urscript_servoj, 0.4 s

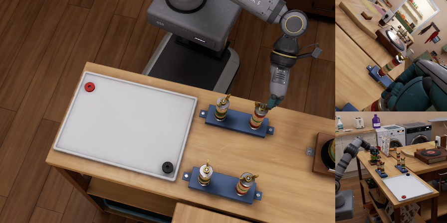R joints -16 40 68 81 -85 73 85, 414 422 153, 19 3 -98, 97 16 20, 0, tips 18 37 68, 15 39 104, 5 37 63. Torso joints 472. Base. Camera 920 394 1107, -35 -20 -92, -46 89 -2
servoj([-0.2754, 0.6907, 1.1869, 1.4201, -1.4843, 1.2809, 1.4775])
rq_move(255)
set_thumb([0.018, 0.037, 0.068])
set_index([0.015, 0.039, 0.104])
set_middle([0.005, 0.037, 0.063])
set_torso([0.472])
set_base([0.000, 0.000, 0.0000])

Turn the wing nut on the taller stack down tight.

servoj([-0.0726, 0.6326, 1.2522, 1.5417, -1.4596, 1.1882, 1.4534])
set_middle([0.005, 0.036, 0.063])
set_base([0.000, 0.000, 0.0003])
